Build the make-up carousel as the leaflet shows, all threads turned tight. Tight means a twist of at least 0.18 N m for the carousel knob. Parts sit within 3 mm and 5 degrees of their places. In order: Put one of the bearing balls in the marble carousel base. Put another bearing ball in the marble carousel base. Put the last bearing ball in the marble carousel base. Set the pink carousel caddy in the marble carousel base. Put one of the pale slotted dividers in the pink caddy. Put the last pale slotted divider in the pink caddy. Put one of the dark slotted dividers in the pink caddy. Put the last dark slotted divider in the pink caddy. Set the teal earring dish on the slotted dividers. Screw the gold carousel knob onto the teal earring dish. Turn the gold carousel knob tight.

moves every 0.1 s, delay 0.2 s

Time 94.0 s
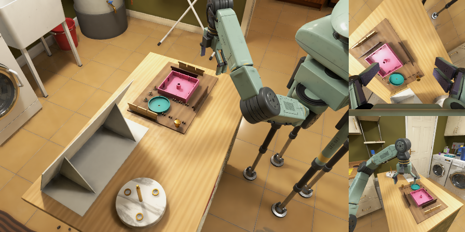C549 R540662461500600500548500412120e569644386

hold
R500498500
R500492500e500492500
R500484500e500484500
R500478500e500479500
R500474500e501476502
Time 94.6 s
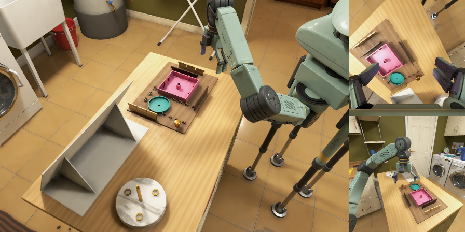C549 R540660461500600500548500412120e569643387

R500476500e500478501
R500479500e500480500
R500481500e500480500
R500481500e500480500
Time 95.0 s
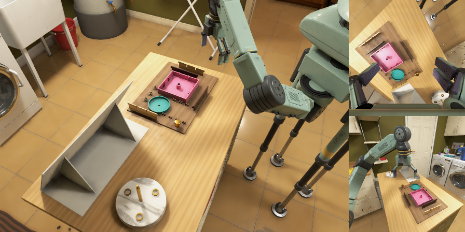C549 R540649461500600500548500412120e569633387

R500481500e500480500
R500480500e500480500
R500483500e499482499
R500489500e499486497
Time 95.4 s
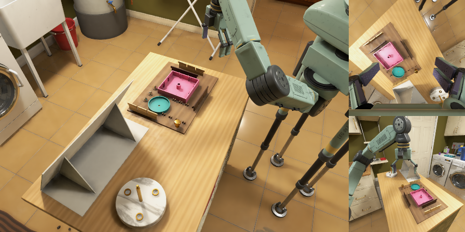C549 R540639461500600500548500412120e569622387

hold
hold
hold
hold
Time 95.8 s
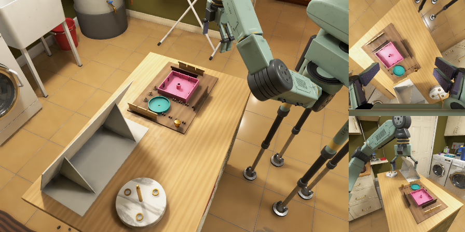C549 R540637461500600500548500412120e568618386

hold
B501501499
B506506496
B513514490
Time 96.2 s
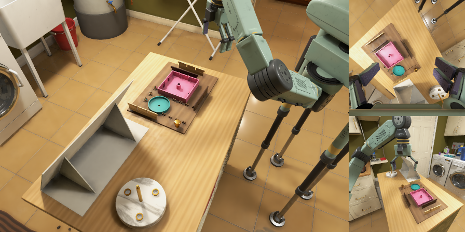C549 R540637461500600500548500412120e568618386

B520522485
B526527481
B531531477
B534535474
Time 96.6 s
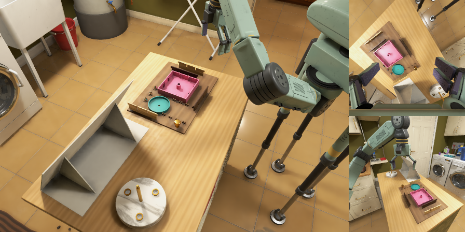C549 R538637455500600500544500410120e563618380

B537537473
R500500499 B537537473
B534535474
B532533476
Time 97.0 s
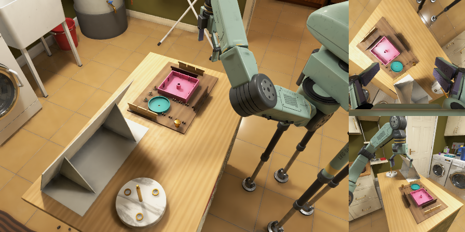C549 R532637445500600500537500407120e551618368

B528529479
B522523483
B516517488
B508509494
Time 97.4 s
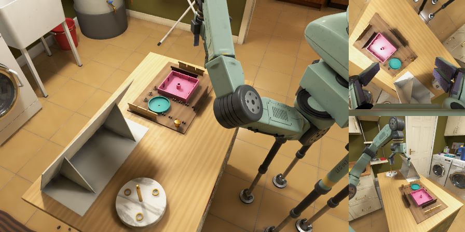C549 R527637438500600500531500405120e541618360

hold
hold
hold
hold
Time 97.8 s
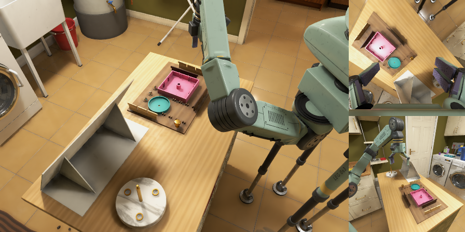C549 R526637437500600500530500405120e539618359

hold
R494507504500499500460
R486515509500498500460
R478524514500498500460
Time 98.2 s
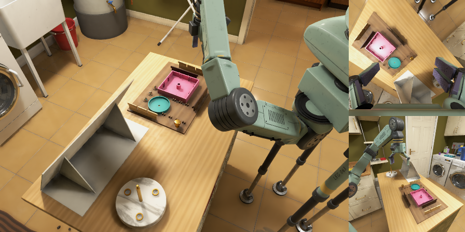C549 R525638438500600500530500405120e539619359

R472531518500497500460
R469535519500496500460
R466537521501496501460
R466537521501496501460
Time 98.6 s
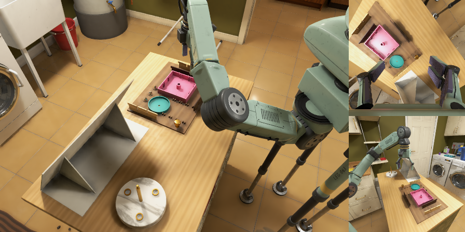C549 R514650445501600499535499406092e533624364

R467536521500496501460
R466537521500496501460
R466537521501496501460
R466537521501495501467
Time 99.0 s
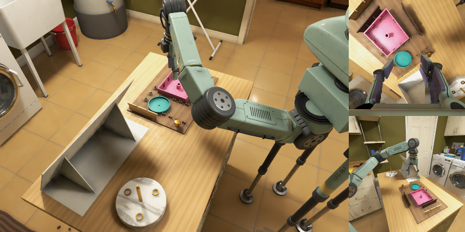C549 R499667454501600499540499408056e528632373

R466537521501495501500
R467537521500496501500
R468536521500496501500
R472532518501497501500
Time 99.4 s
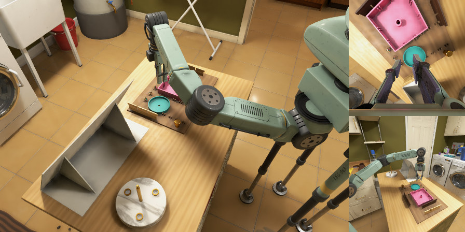C549 R484683463501600499546499411023e524641385

R477527514501497501500
R487520508
R495515504
R499508501
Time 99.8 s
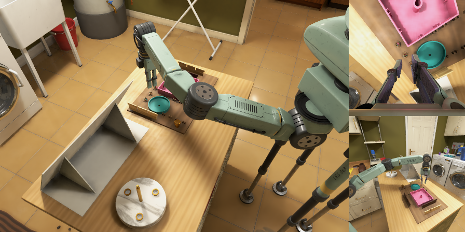C549 R474695469501600500550499413023e523648394

hold
hold
hold
hold
R500507500
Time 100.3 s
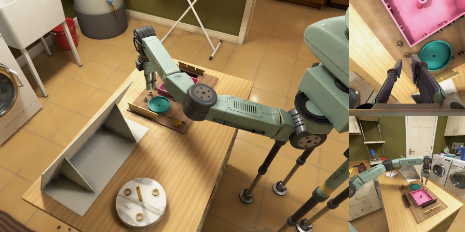C549 R474697469500600500550500413023e523649394

R500514501
R500519500
R500520500
R500517500
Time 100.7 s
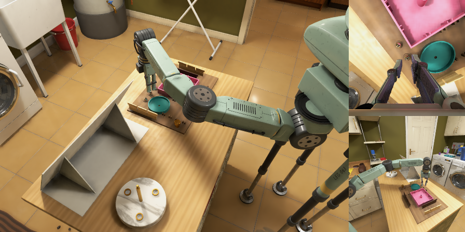C549 R474701469500600500550500413023e523650393

R500512500
R500508500
R500506500
R500504500
